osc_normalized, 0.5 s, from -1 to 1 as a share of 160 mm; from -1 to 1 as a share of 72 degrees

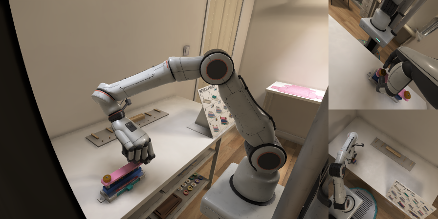R 457 254 879, 0 0 -100, -98 -18 0, 18, tips 24 38 154, 24 94 156, 9 62 103, -14 58 88, -31 56 80. Base. Camera -19 693 1406, 57 -71 -41, -76 -65 7

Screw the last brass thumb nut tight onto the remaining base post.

[-0.002, -0.006, 0.006, 0.001, 0.002, 0.264, 0.74, 0.000, 0.000, 0.000, 0.000, 0.000, 0.000, -0.001, 0.004, 0.008, 0.000, 0.001, 0.025, 0.000, 0.000, 0.007, 0.000, 0.000, 0.000]
